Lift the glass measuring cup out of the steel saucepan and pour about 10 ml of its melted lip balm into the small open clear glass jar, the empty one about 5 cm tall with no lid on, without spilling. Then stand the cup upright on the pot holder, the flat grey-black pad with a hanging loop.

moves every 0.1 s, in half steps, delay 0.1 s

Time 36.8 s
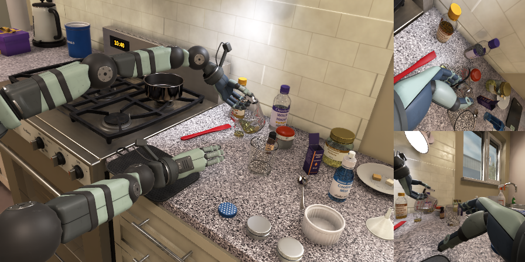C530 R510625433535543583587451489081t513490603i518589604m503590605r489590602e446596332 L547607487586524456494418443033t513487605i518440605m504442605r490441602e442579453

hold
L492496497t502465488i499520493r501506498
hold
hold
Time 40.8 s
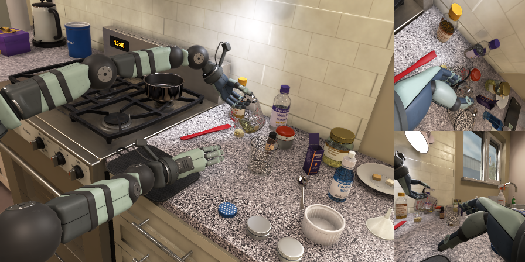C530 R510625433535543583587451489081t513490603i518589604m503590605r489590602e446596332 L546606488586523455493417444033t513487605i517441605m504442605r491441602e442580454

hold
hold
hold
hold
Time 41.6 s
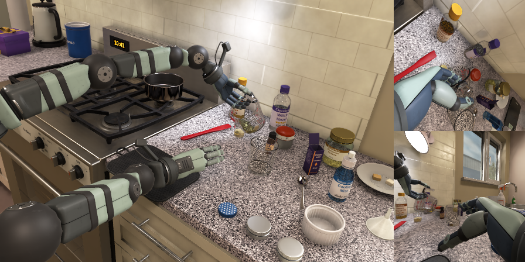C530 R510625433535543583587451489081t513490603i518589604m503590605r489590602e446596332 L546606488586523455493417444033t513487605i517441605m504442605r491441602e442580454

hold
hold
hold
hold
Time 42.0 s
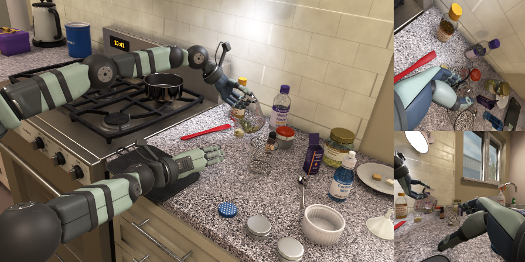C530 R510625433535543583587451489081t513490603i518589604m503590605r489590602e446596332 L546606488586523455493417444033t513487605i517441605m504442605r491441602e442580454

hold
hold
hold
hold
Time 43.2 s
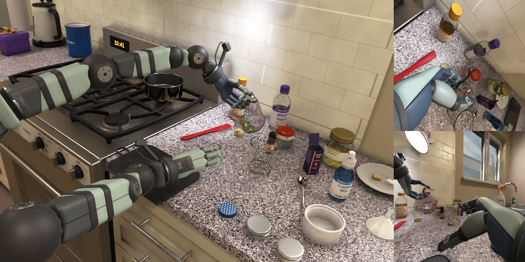C530 R510625433535543583587451489081t513490603i518589604m503590605r489590602e446596332 L546606488586523455493417444033t513487605i517441605m504442605r491441602e442580454

hold
hold
hold
hold
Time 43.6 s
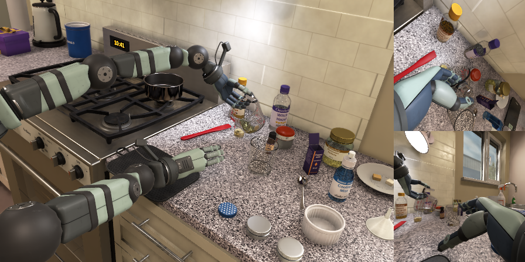C530 R510625433535543583587451489081t513490603i518589604m503590605r489590602e446596332 L546606488586523455493417444033t513487605i517441605m504442605r491441602e442580454

hold
hold
hold
hold
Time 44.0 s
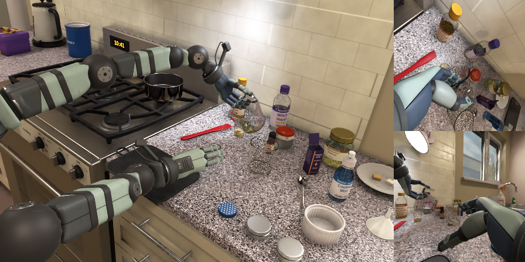C530 R510625433535543583587451489081t513490603i518589604m503590605r489590602e446596332 L546606488586523455493417444033t513487605i517441605m504442605r491441602e442580454

hold
hold
hold
hold
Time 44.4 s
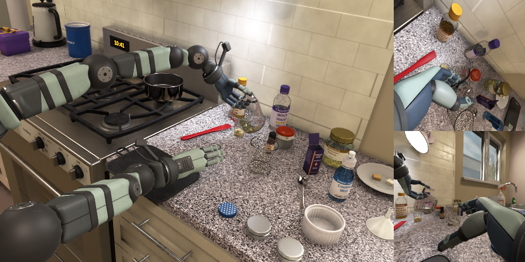C530 R510625433535543583587451489081t513490603i518589604m503590605r489590602e446596332 L546606488586523455493417444033t513487605i517441605m504442605r491441602e442580454

hold
hold
hold
hold
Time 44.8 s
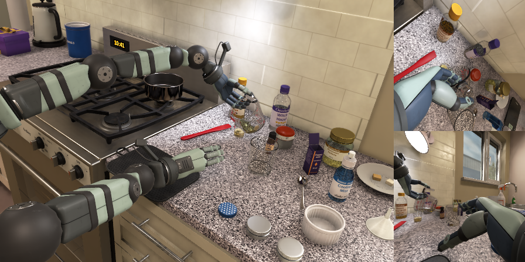C530 R510625433535543583587451489081t513490603i518589604m503590605r489590602e446596332 L546606488586523455493417444033t513487605i517441605m504442605r491441602e442580454

hold
hold
hold
hold
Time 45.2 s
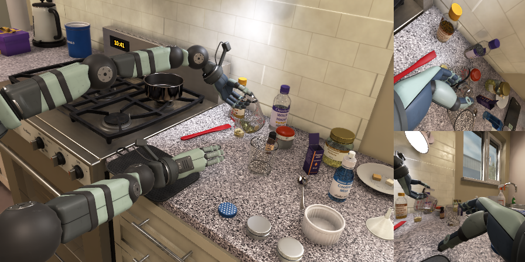C530 R510625433535543583587451489081t513490603i518589604m503590605r489590602e446596332 L546606488586523455493417444033t513487605i517441605m504442605r491441602e442580454

hold
hold
hold
hold
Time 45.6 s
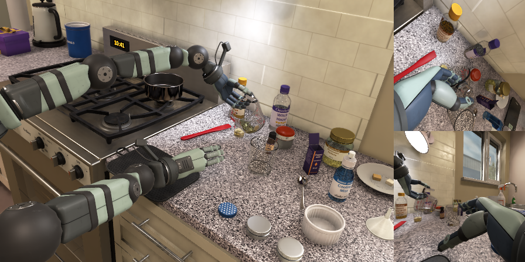C530 R510625433535543583587451489081t513490603i518589604m503590605r489590602e446596332 L546606488586523455493417444033t513487605i517441605m504442605r491441602e442580454

Lt502465488i500519494m499512495r499505499
hold
hold
L493498489502500500500
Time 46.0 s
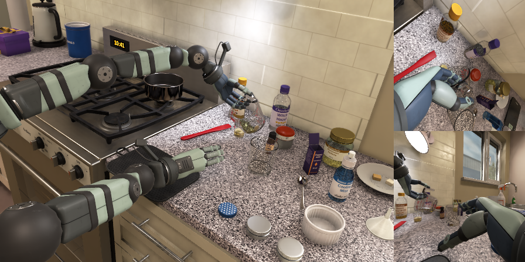C530 R510625433535543583587451489081t513490603i518589604m503590605r489590602e446596332 L546606488586523455493417444033t513487605i518441605m503443605r490441602e442580454

L495500486508500503500e507500491
L498500480516502505500
L498502476520502506500
L496500476520502506500
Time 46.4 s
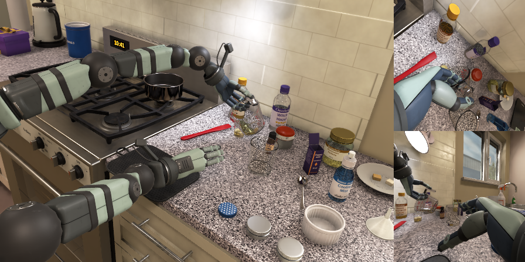C530 R510625433535544583587451489081t513490603i518589604m503590605r489590602e446596332 L547608486585529457495422438033t513487605i518440605m503443605r490441602e442578452

L494500479520504506500
L493502481518504505500
L493502483518504505500
L493502483518504505500
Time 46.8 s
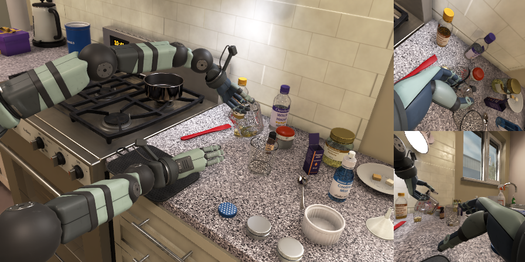C530 R510625433535543583587451489081t513490603i518589604m503590605r489590602e446596332 L547609482583539459497431428033t513487605i518440605m503443605r490441602e444570446

L493500483518504505500
L493500485514504503500
L493498489510502503500
L494498494
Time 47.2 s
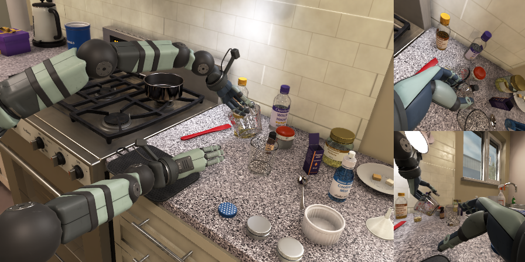C530 R510625433535543583587451489081t513490603i518589604m503590605r489590602e446596332 L546610480580546461497439421033t514487605i518440605m503443605r490441602e445566440

L496496496502500500500
hold
hold
hold
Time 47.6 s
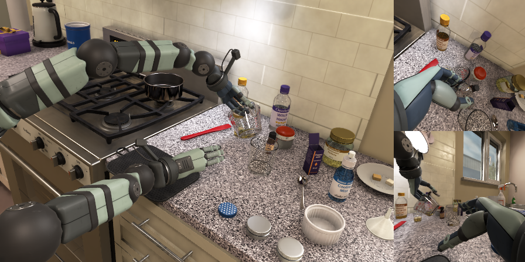C530 R510625433535543583587451489081t513490603i518589604m503590605r489590602e446596332 L546610480580547462497440420033t514487605i518440605m503443605r490441602e446566439

hold
Lt501465488
hold
hold
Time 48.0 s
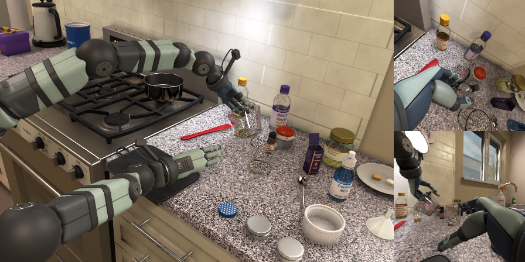C530 R510625433535543583587451489081t513490603i518589604m503590605r489590602e446596332 L546610479580547462497440420033t513487605i518440605m503443605r490441602e446566439

hold
hold
hold
hold
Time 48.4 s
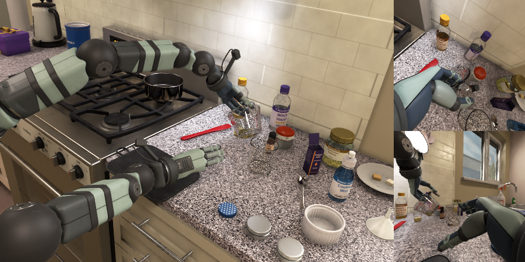C530 R510625433535543583587451489081t513490603i518589604m503590605r489590602e446596332 L546610479580547462497440420033t513487605i518440605m503443605r490441602e446566439

hold
L492496495502500500500
L488494495504498500500
L485492491508498503500
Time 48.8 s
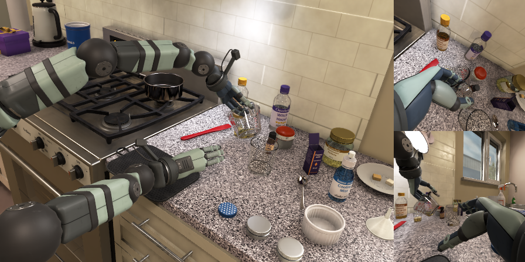C530 R510625433535543583587451489081t513490603i518589604m503590605r489590602e446596332 L546610479580548463498441419033t513487605i518440605m503443605r490441602e445565438

L477490488512496505500
L471490488514494505500
L465490489516494505500
L461492489517494507500t500465488
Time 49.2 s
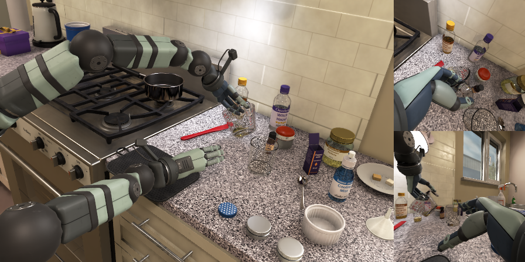C530 R510625433535543583587451489081t513490603i518589604m503590605r489590602e446596332 L542609478579553469502448415033t513487605i518440605m503443605r490441602e445559431

L459494489517494507500
L455498488515496507500
L450500492515496507500e500488448
L448504492515496507500e500492448
